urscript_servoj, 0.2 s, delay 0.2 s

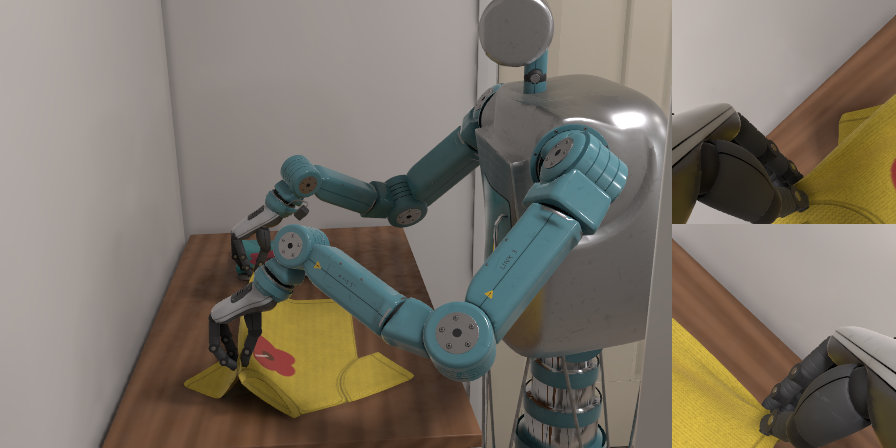R joints 46 23 -31 97 19 -83 31, 602 -194 91, 4 0 -100, 100 1 4, 0, tips 15 36 125, 22 50 126, 6 50 126. L joints 50 27 -39 98 22 -82 39, 599 190 90, 5 0 -100, -100 -1 -5, 0, tips 15 -36 125, 21 -50 125, 5 -52 126. Torso joints 269. Base. Camera 458 1301 683, -2 -95 -32, -100 3 -3
servoj([0.8110, 0.4058, -0.5469, 1.6942, 0.3321, -1.4492, 0.5477]) # right
rq_move(255) # right
set_thumb([0.015, 0.036, 0.125]) # right
set_index([0.022, 0.050, 0.126]) # right
set_middle([0.006, 0.050, 0.126]) # right
servoj([0.8651, 0.4781, -0.6742, 1.7108, 0.3769, -1.4248, 0.6744]) # left
rq_move(255) # left
set_thumb([0.015, -0.036, 0.125]) # left
set_index([0.021, -0.050, 0.125]) # left
set_middle([0.005, -0.052, 0.126]) # left
set_torso([0.269])
set_base([0.000, 0.000, 0.0000])

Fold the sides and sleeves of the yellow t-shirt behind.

servoj([0.8699, 0.4091, -0.5231, 1.7551, 0.3571, -1.5444, 0.5444]) # right
set_thumb([0.019, 0.067, 0.111]) # right
set_index([0.019, 0.030, 0.116]) # right
set_middle([0.005, 0.040, 0.120]) # right
servoj([0.9256, 0.4802, -0.6481, 1.7708, 0.4036, -1.5213, 0.6680]) # left
set_thumb([0.019, -0.068, 0.110]) # left
set_index([0.019, -0.030, 0.115]) # left
set_middle([0.005, -0.041, 0.120]) # left
set_base([0.000, 0.000, 0.0001])
